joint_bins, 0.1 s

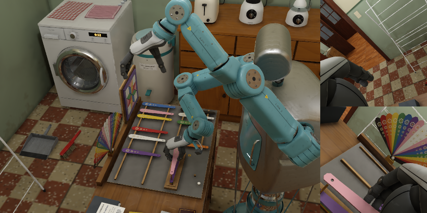R joints 74 19 -92 117 31 -110 111, 429 -65 98, 2 -4 -100, 94 -34 4, 18, tips 14 30 124, 24 62 125, 6 64 125. L joints 142 -13 -48 11 51 -105 22, 534 51 636, 0 0 -100, -100 0 0, 96, tips 15 12 123, 21 -106 124, 4 -106 125. Torso joints 313. Base. Camera 574 944 1225, -7 -77 -63, -99 12 -4

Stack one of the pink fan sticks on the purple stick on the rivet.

127 128 127 127 126 129 129 7 128 128 128 128 128 128 128 128 128 128 128 128 128 128 128 128 255 128 128 128 128 128 128 128 128 128 128 128 128 128
